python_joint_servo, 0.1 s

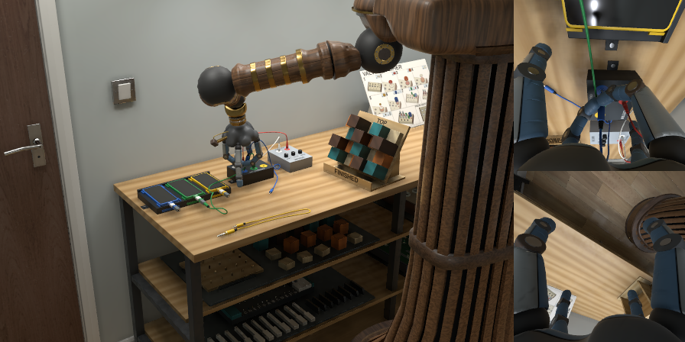R joints 100 83 -89 134 86 -96 -57, 411 -496 283, 0 0 -100, 0 100 0, 195, tips 0 -110 179, 109 0 179, 0 109 179, -109 0 179. L joints 73 79 -111 100 81 -63 -91, 620 428 65, 7 -15 -99, 52 85 -10, 0, tips 0 8 159, 116 0 177, 4 -7 159, -115 0 177. Torso joints 405. Base. Camera -1331 1165 938, 85 -34 -39, -38 -93 -1
right.servo_j([1.752, 1.441, -1.547, 2.333, 1.492, -1.676, -0.995])
right.gripper.move(0.195)
right.move_thumb(0.000, -0.110, 0.179)
right.move_index(0.109, 0.000, 0.179)
right.move_middle(0.000, 0.109, 0.179)
right.move_ring(-0.109, 0.000, 0.179)
left.servo_j([1.266, 1.385, -1.941, 1.753, 1.409, -1.104, -1.582])
left.gripper.move(0.000)
left.move_thumb(0.000, 0.008, 0.159)
left.move_index(0.116, 0.000, 0.177)
left.move_middle(0.004, -0.007, 0.159)
left.move_ring(-0.115, 0.000, 0.177)
torso.move(0.405)
base.move(0.000, 0.000, 0.000)

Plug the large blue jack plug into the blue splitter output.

left.servo_j([1.262, 1.371, -1.929, 1.710, 1.467, -1.117, -1.638])
left.move_thumb(0.000, 0.012, 0.163)
left.move_index(0.146, 0.000, 0.157)
left.move_middle(0.000, -0.006, 0.163)
left.move_ring(-0.146, 0.000, 0.157)
